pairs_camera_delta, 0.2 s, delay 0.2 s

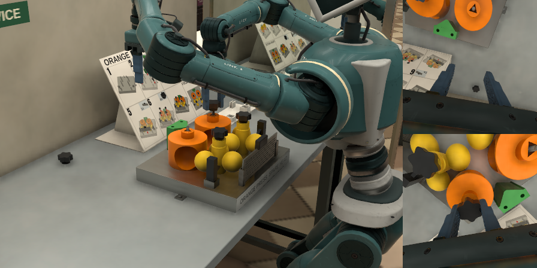R 33 -84 1386, -1 92 40, -88 19 -44, 36. L -141 -152 1275, -1 91 40, -48 35 -81, 54. Base. Camera 644, 1 -92 -40

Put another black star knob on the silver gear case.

R: position x=+0 y=+12 z=+5 rotation rx=-0.2 ry=+16.0 rz=+7.0 grip=-3 | L: position x=+0 y=+0 z=+0 | base forward=+0 left=+0 turn_left=+0.0
